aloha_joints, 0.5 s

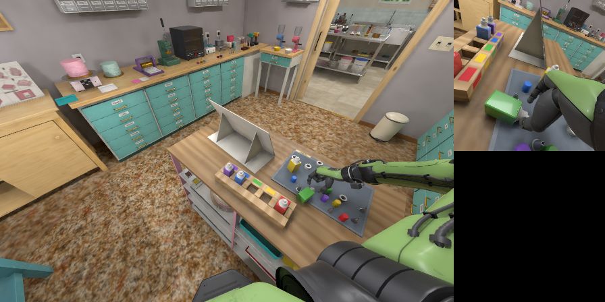R joints -54 95 76 33 91, 362 -523 65, -6 22 -97, 97 25 0, 20, tips 15 22 124, 15 71 126, 6 44 74, -10 40 66. Torso joints 766. Base. Head -17 46. Camera 127 -24 683, 67 -21 -72, -30 -95 0
[-0.939, 1.657, 1.323, 0.581, 1.585, 0.21, 0.015, 0.022, 0.124, 0.015, 0.071, 0.126, 0.006, 0.044, 0.074, -0.010, 0.040, 0.066, 0.766, 0.000, 0.000, 0.000, -0.301, 0.801]

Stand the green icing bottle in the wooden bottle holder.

[-0.940, 1.644, 1.372, 0.474, 1.530, 0.21, 0.015, 0.022, 0.124, 0.015, 0.071, 0.126, 0.006, 0.044, 0.075, -0.010, 0.040, 0.066, 0.765, 0.000, 0.000, 0.000, -0.301, 0.800]
